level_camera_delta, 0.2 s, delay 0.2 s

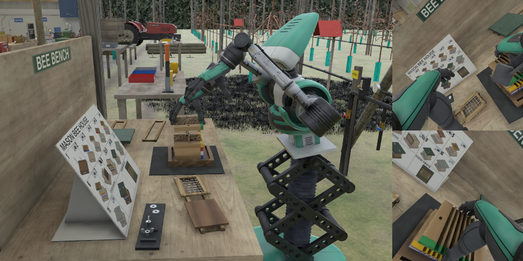R -30 389 1328, -2 100 -2, -100 -2 -9, 96, tips 15 -14 122, 21 109 123, 4 108 124, -13 108 121, -28 103 103. L 43 266 1153, -1 100 0, 100 1 5, 96, tips 15 25 116, 21 -118 117, 4 -119 118, -13 -119 114, -28 -113 96. Base. Camera 547, 0 30 95, 100 0 0

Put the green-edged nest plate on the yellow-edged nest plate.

R501510497494501504496t499515504i500492502m500496500r500496501l500499501 L500500500t500501499i500499500m500500500l499497497 B500500500
